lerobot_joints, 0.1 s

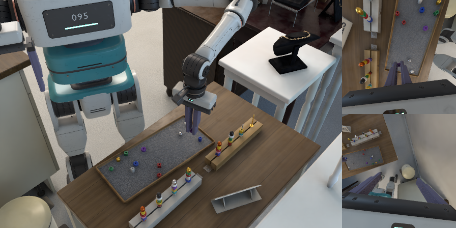R joints 142 36 -114 89 -50 101 -132, 425 -200 384, 0 0 -100, 0 -100 0, 128. L joints 104 60 -116 115 -90 74 7, 406 276 67, 0 0 -100, -74 -68 0, 12. Torso joints 388. Camera 1153 -35 966, -66 21 -72, 30 95 0
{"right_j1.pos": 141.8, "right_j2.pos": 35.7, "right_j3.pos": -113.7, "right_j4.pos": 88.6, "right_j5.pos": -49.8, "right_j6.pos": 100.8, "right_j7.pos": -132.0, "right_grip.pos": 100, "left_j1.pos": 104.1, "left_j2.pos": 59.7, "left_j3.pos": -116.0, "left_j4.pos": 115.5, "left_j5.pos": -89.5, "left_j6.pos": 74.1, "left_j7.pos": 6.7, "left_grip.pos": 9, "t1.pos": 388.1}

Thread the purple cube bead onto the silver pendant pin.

{"right_j1.pos": 141.8, "right_j2.pos": 35.7, "right_j3.pos": -113.7, "right_j4.pos": 88.5, "right_j5.pos": -49.7, "right_j6.pos": 100.8, "right_j7.pos": -132.1, "right_grip.pos": 100, "left_j1.pos": 106.7, "left_j2.pos": 64.3, "left_j3.pos": -115.5, "left_j4.pos": 110.7, "left_j5.pos": -86.6, "left_j6.pos": 77.9, "left_j7.pos": -6.1, "left_grip.pos": 6, "t1.pos": 387.6}
